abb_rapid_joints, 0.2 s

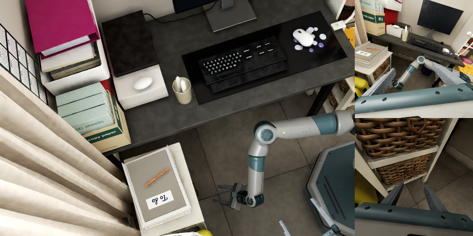R joints 91 17 -124 86 -135 77 124, 783 -198 167, 61 -43 -67, -58 -81 -1, 70. L joints 92 27 -25 93 -70 90 19, 554 68 778, 9 -91 -42, -89 -26 37, 128. Torso joints 194. Camera 854 161 2130, 1 -40 -91, -95 28 -13
T_ROB_R: MoveAbsJ [90.8,16.6,-123.9,85.9,-134.8,77.1,124.3], vmax, fine, tool0;
T_ROB_R: g_MoveTo 70.5;
T_ROB_L: MoveAbsJ [91.8,27.2,-25.3,93.1,-69.8,90.0,19.4], vmax, fine, tool0;
T_ROB_L: g_MoveTo 128.0;
Set_torso [194.2];

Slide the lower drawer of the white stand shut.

Stop;
